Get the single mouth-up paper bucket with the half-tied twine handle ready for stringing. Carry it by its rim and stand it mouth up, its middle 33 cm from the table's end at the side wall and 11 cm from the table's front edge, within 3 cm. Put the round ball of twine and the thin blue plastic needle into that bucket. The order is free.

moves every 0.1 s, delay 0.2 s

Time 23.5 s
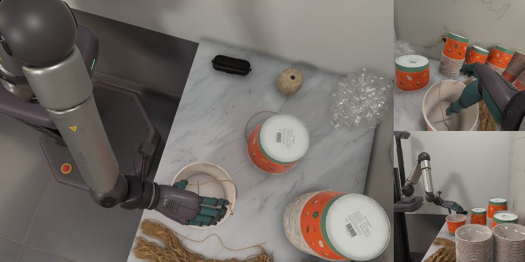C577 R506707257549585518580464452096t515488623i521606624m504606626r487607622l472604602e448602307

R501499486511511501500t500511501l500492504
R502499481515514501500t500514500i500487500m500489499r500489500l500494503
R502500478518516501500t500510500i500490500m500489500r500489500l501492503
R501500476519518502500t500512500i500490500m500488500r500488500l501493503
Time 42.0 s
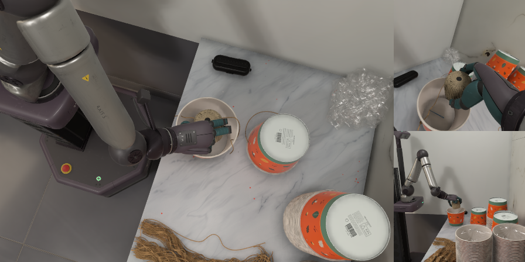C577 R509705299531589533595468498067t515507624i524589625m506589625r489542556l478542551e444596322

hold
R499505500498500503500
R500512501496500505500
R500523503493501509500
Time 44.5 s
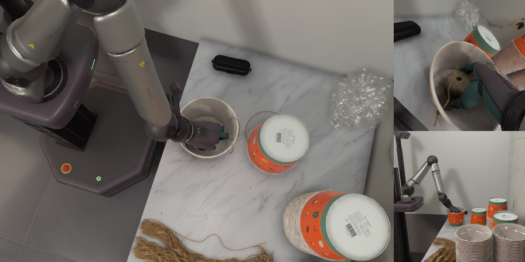C577 R508740302495600506600505498068t515507624i524589625m506589625r490543556l478542551e464610332

R499480497504500496500t500490500i500508500m500509500r500499502l500499501
R499465495506499492500t500491500i500505500m500505500r500499506l501498505
R499452493508499489500t500495500l500499504e470476488
R499445493511498484500l501498504
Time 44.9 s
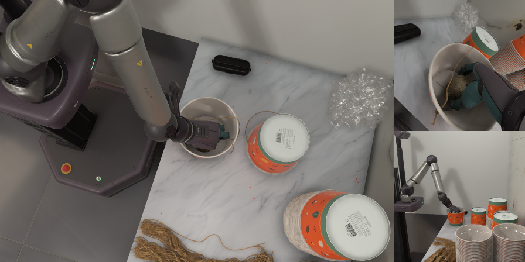C577 R508738302497600508600503498078t515502624i524595625m506595625r490541557l478542551e462608331

R499446492513498482500r500500502l501498503
R498451492515498480500r500500502l501499503
R497455490516499480500r500500502
R495456487518501481500r500500502
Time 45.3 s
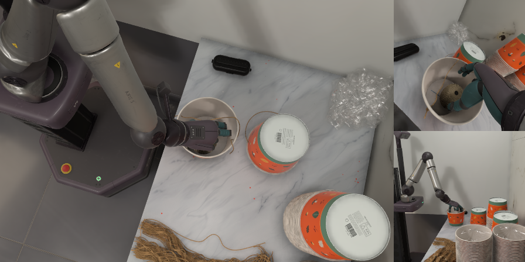C577 R509723300511598517599489499086t515496624i524597625m506597625r490541562l479539557e453601327

R493457484520503483500r500500502l500500501
R492458481520505486500l500500501
R491462480519505490500
R492469483516504493500
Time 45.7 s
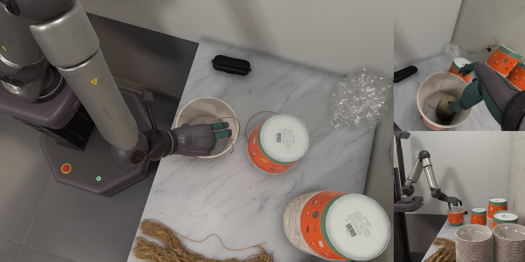C577 R509709298530589533595470495086t515496624i524597625m506597625r490540565l479539559e447598320

R493477487512503495500
R496486492508502497500
hold
hold
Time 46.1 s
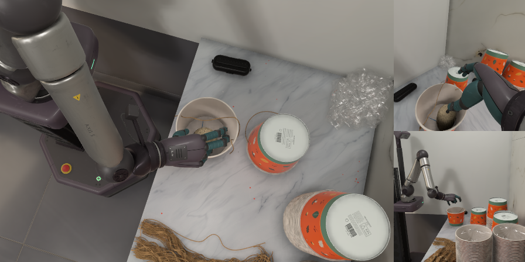C577 R507698293540579547591462484086t515496624i524597625m506597625r490541566l479539559e444597316

hold
hold
hold
hold
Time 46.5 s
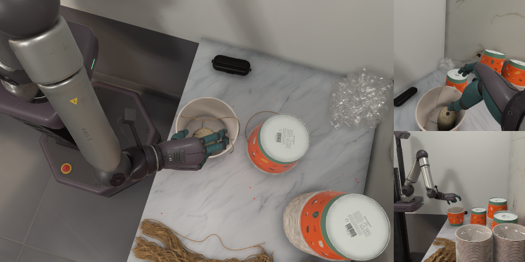C577 R507696292542576549591462482086t515496624i524597625m506597625r490541566l479539559e444597315

hold
R499500501
hold
hold
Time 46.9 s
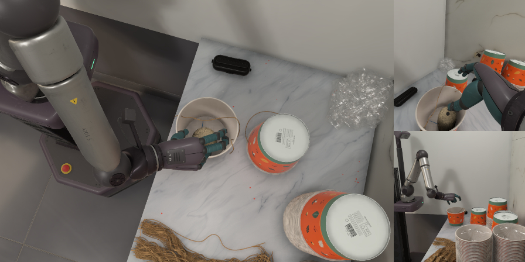C577 R507696292542576549591462482086t515496624i524597625m506597625r490541566l479539559e444597315

hold
hold
hold
hold
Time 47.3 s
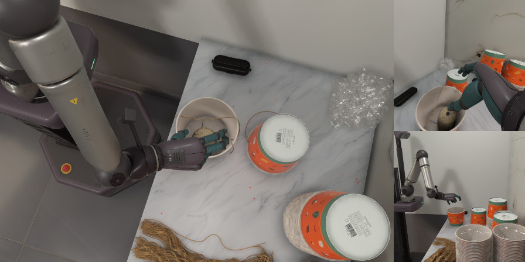C577 R507697292542576549591462482086t515496624i524597625m506597625r490541566l479539559e444597315

done
